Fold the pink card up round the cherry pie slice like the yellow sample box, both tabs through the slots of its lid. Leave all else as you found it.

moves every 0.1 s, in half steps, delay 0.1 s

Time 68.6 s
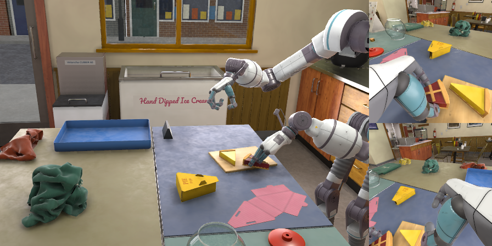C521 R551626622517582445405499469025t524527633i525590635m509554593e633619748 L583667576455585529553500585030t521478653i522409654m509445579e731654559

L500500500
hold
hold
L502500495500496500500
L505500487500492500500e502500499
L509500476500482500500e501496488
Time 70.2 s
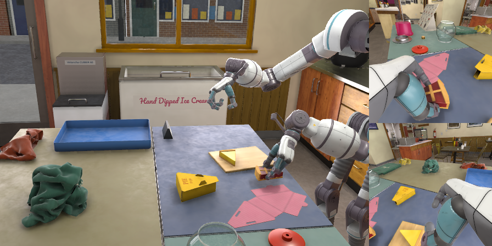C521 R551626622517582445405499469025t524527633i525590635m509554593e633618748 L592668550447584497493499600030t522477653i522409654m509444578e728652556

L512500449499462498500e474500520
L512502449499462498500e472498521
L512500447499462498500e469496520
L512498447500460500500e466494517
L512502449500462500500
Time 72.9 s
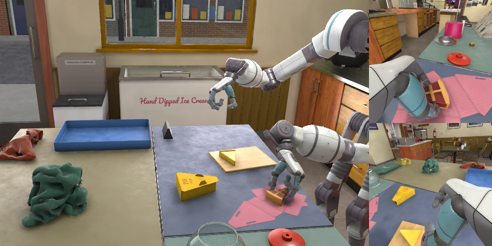C521 R551626622517582445405499469025t524527633i525590635m509554593e633618748 L598675524460585465435500576030t522477653i522409654m509444578e714650565

Lt501493499i501507499
Lt500498500i500502500
Lt500501500i500499500
hold
Lt500501500i500499500
hold
Lt500503500i500497500
Lt500506500i500493500m500501504
Lt500510500i500488500m500502508
Lt500507500i500492500m500502509
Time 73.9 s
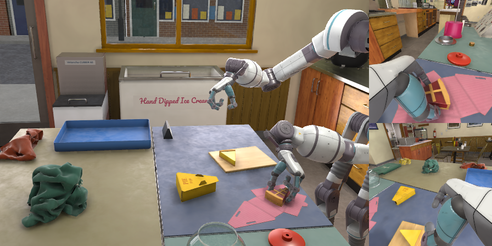C521 R551626622517582445405499469025t524527633i525590635m509554593e633618748 L598675524460585465435500576040t522484653i522402655m509445581e714650565

Lt500503500m500500509
hold
Lm500499504
hold
hold
hold
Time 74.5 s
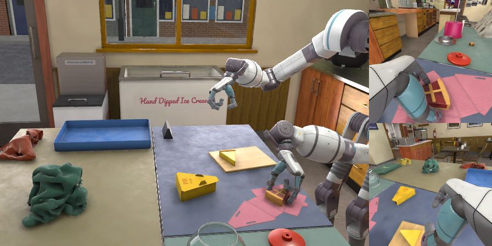C521 R551625622517582445405499469025t524527633i525590635m509554593e633618748 L598675524460585465435500576047t521488653i522396655m509445592e714650565

hold
L503492501
L503482503
L506466504500502500500
L511454504500504500500
L518450501500510500500e518500477
L523456497500518500500e535502465
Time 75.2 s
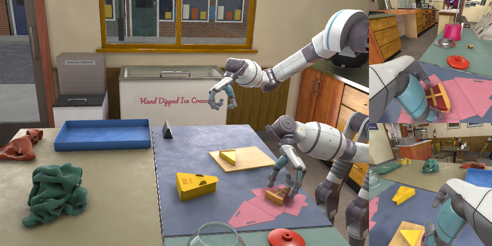C521 R551625622517582445405499469025t524527633i525590635m509554593e633618748 L599668524459585466436500577047t521488653i522396655m509445592e714650564

L527472488500526500500e553506457
L530488483501532502500e570506452
L531498480499536503500
L529498481499538503500
L529502481499538503500
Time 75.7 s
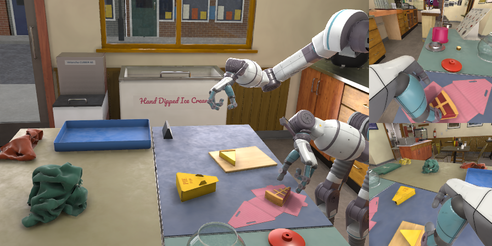C521 R551625622517582445405499469025t524527633i525590635m509554593e633618748 L606662522451584477456500590047t521488653i522396655m509445592e729651553

L529502481499538503500
L530502478501538502500e584482437
L530502478501538502500e582474433
L528502479501538502500e583470435
L528502479499538503500e582464438
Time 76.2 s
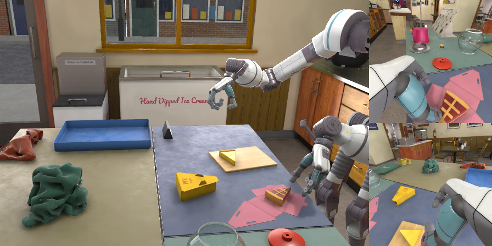C521 R551626622517582445405499469025t524527633i525590635m509554593e633618748 L614662518445584494490500599047t521488653i522396655m509445592e751648538

L528502479499538503500e579458437
L527502477502538504500
L527502477502538504500
L527502477501538502500
L525502478501534502500
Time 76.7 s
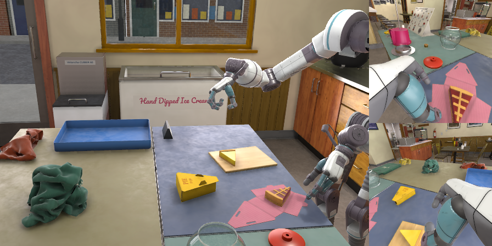C521 R551625622517582445405499469025t524527633i525590635m509554593e633618748 L622663513446583515528501596047t521488653i522396655m509445592e775634520

L522502481501530502500
L516502486501522502500
L509500490501512502500
hold
L501500497502502499500
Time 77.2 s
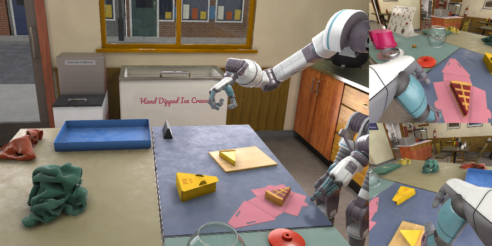C521 R551625622517582445405499469025t524527633i525590635m509554593e633618748 L626663510449582525546501589047t521488653i522396655m509445592e782625512

hold
hold
hold
Lt500503500i500496500
Lt500510501i500488501
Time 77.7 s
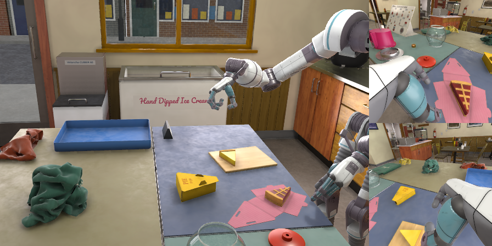C521 R551625622517582445405499469025t524527633i525590635m509554593e633618748 L626663510449582527547501588048t521488653i522395655m509445592e782624512

Lt500519500i500481500
Lt500521498i500481498
hold
Lt500507498
hold
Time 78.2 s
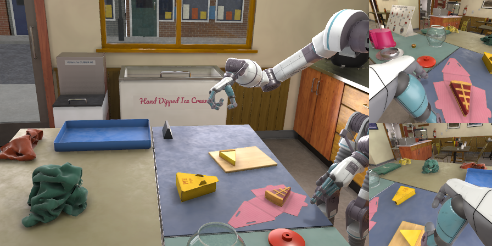C521 R551625622517582445405499469025t524527633i525590635m509554593e633618748 L626663510449582526547501588083t521512652i522373654m509445592e782624511

Li500498499
hold
hold
hold
R505506491 L498502501
R512514477 L498504501
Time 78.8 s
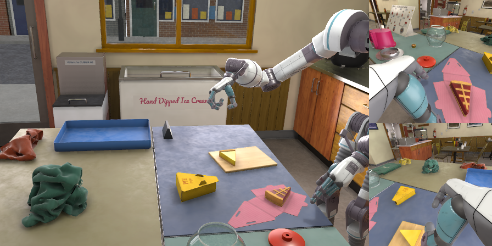C521 R551626622517582445405499469025t524527633i525590635m509554593e633619747 L626663510449582526547501588083t521514652i522375654m509445592e782624512

R523528457 L496506502
R532538438 L496508502t500492502i500502501
R540550421500502500500 L496512502t500489502i500506501e496504502
R545554413 L495514502t500487501i500509500e497504503
R546558412 L495514502t500488500i500510499e496508506
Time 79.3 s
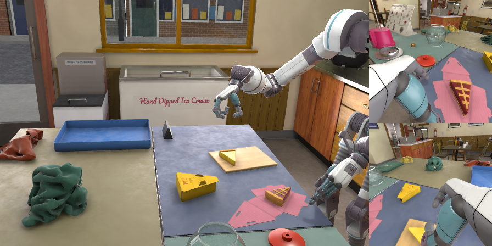C521 R558634609517582445405499470025t524527633i525590635m509554593e635626739 L626665511449582526547501588075t521507653i522378655m509445592e781625512

R546556412 L495512504500498500500t500489500i500509499e495508509
R546560412 L496516506500498500500t500490500i500509500e497510508
R546554410 L495512502t500491497i499509496
R546558412500502500500 L496516502t501490491i501510491
R546556412 L495512502t502489485i502510486
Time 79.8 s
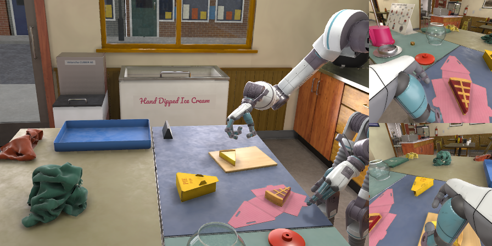C521 R571649586517582445405500470025t524527633i525590635m509554593e640639721 L624669511449582526546501589048t522489653i522395654m509445592e780627514

R545556413 L495512504t502491484i503509485
R544556415500502500500 L495512504i501503492
R541550423e531526436 L495512502500498500500t501495495i501503496
R537544431e529522446 L496510502t500494497i500501501
R531538441e525518452 L496508502t501488496i501509499m500500497
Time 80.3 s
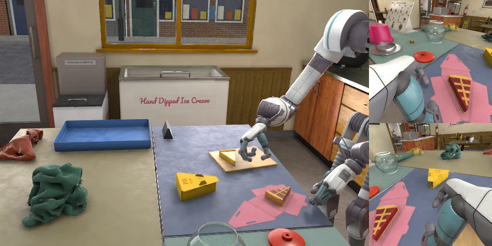C521 R583664563516582445404500471025t524527633i525590635m509554593e649649702 L623672512449582526546501589029t524476634i524407636m509445592e778629516

R526534449e524516459 L497508503t500501500i500501499m500500501
R522526460499502503500e519510468 L496506502t500499500i501504497m500500501
R517520469e515508474 Lt500505501i500497499
R512516477 L500504500
R509510485 Lt500503501
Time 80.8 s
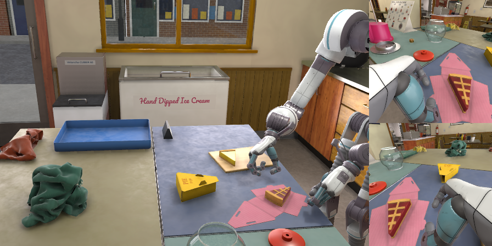C521 R590672551515582445404499472025t524527633i525590635m509554593e655652692 L622674512449582526545501589021t524471633i525413634m509445593e778630517

R502504495
L498500501
hold
R500500500
hold
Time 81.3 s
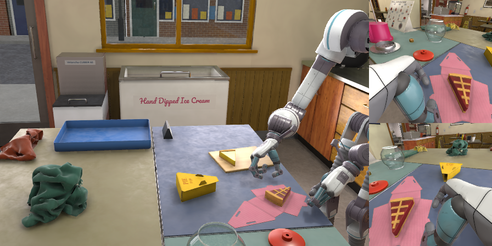C521 R591673549515582445404499472025t524527633i525590635m509554593e656653690 L622674512449582526545501589025t524473633i525410635m509445593e778631517

hold
hold
R501500497
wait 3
R502504499497500497500 L499504503502500504500
R503508497492500497500 L495508504503500507500
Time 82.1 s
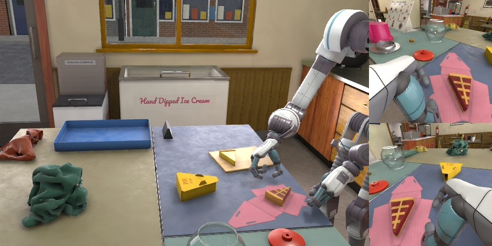C521 R591673548515582445404499472025t524527633i525590635m509554593e656653690 L622674513448582526545501589025t524473633i525410635m509445593e778631517

R507516495487502495500 L492514506507500512500
R509518492481502495500 L488518507510500518500
R511522491481502495500 L488522507510500518500
R509524492485502496500 L490522507508498514500
R504518494490500498500 L493518503506498508500
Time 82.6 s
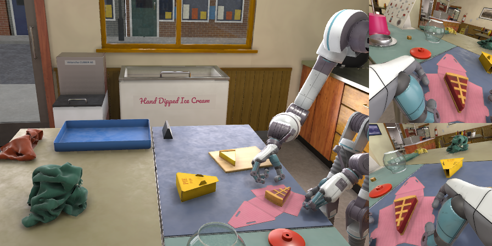C521 R594678546518573434404500473025t524527633i525590635m509554593e661655691 L619678514439573531546500589025t524473633i525410635m509445593e779634522

R500518500 L498518501
R499514503 L498512501
R500510500 L501510502
L500506500
L500506500t499500500
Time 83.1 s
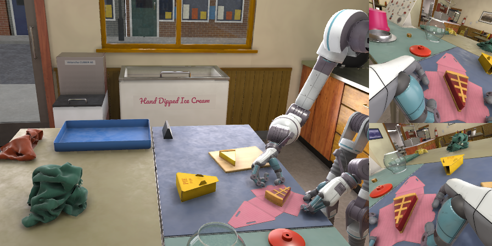C521 R594681546519571432404500473025t525527633i525590635m509554593e663655692 L618681515437571532545500589025t525473633i525410635m509445593e779637525

hold
Lm500501500
Rt499499501
hold
Ri500500501 Lt498500500i499500501
R501504497500502500500
R501504497500504500500t499501500i500499500 Lt499498500i500501501
Rt499505500i500495500 Lt499495500i500505500
hold
Ri500495500 Li500505500
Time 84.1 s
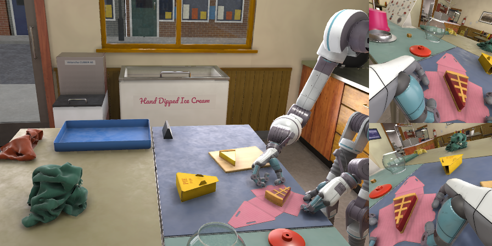C521 R594681546518571431403500475021t525529633i525587635m509554593e664656691 L618681515437571532545500589021t525471633i525413635m509446593e779637525

Ri500495500 Lt499498500i501505500
Rt499502500i501495500 Lt499498500i501505500
Rt499502500i501495500 Lt499498500i501505500
Rt499503500i501495500 Lt499497500i500504500
Rt499504500i500495500 Lt499496500i500504500
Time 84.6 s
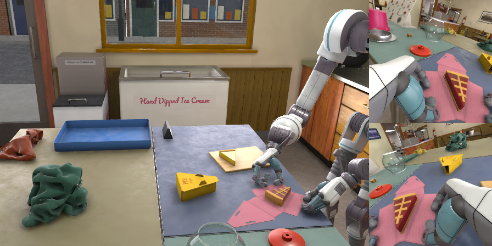C521 R594681546518571432403500475014t525532633i526580635m509554593e664656691 L618681515437571532545500589014t525468633i526420635m509446593e779637525

R499504498t499504500i500501500 Lt499496500i500499500
Rt499500500i500499499 Lt499500500i500501500
Rt500502499i501496498m500500498 Lt499499499i500503499m500500499
Rt500503499i501493498m500499496 L497504499t499497499i501506498m500501496
Rt500504499 Lt499496498
Ri501493497m500500496 Lt499495498i501507497m500500496
